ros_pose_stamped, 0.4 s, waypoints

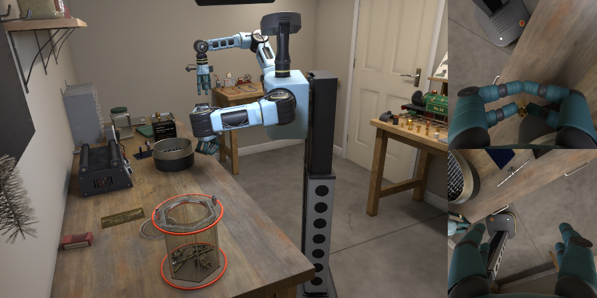R 438 -335 299, -1 0 -100, 1 -100 0, 112, tips 19 -66 131, 19 66 131, -19 66 131, -19 -66 131. L 387 -35 48, -5 4 -100, 54 84 0, 0, tips 19 7 108, 19 -6 108, -19 -14 108, -19 13 108. Base. Camera 139 1324 642, 12 -92 -38, -99 -11 -6
right_pose: {position: {x: 0.4381, y: -0.3350, z: 0.2990}, orientation: {x: -1.000, y: -0.004, z: 0.004, w: 0.000}}
right_gripper: {position: 0.1117}
right_thumb: {thumb_x: 0.0186, thumb_y: -0.0659, thumb_z: 0.1311}
right_index: {index_x: 0.0186, index_y: 0.0657, index_z: 0.1312}
right_middle: {middle_x: -0.0186, middle_y: 0.0657, middle_z: 0.1312}
right_ring: {ring_x: -0.0186, ring_y: -0.0657, ring_z: 0.1312}
left_pose: {position: {x: 0.3874, y: -0.0347, z: 0.0477}, orientation: {x: -0.283, y: -0.958, z: -0.010, w: 0.031}}
left_gripper: {position: 0.0000}
left_thumb: {thumb_x: 0.0186, thumb_y: 0.0065, thumb_z: 0.1081}
left_index: {index_x: 0.0186, index_y: -0.0064, index_z: 0.1077}
left_middle: {middle_x: -0.0186, middle_y: -0.0137, middle_z: 0.1079}
left_ring: {ring_x: -0.0186, ring_y: 0.0133, ring_z: 0.1081}
base: {forward: 0.0000, left: 0.0000, turn_left: 0.000}

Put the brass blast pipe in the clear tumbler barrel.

right_pose: {position: {x: 0.4381, y: -0.3341, z: 0.2993}, orientation: {x: -1.000, y: -0.004, z: 0.004, w: -0.001}}
right_thumb: {thumb_x: 0.0186, thumb_y: -0.0658, thumb_z: 0.1312}
left_pose: {position: {x: 0.3791, y: 0.0647, z: 0.0715}, orientation: {x: -0.239, y: -0.971, z: -0.007, w: 0.028}}
left_thumb: {thumb_x: 0.0186, thumb_y: 0.0047, thumb_z: 0.1065}
left_index: {index_x: 0.0186, index_y: -0.0035, index_z: 0.1056}
left_middle: {middle_x: -0.0186, middle_y: -0.0092, middle_z: 0.1060}
left_ring: {ring_x: -0.0186, ring_y: 0.0085, ring_z: 0.1057}
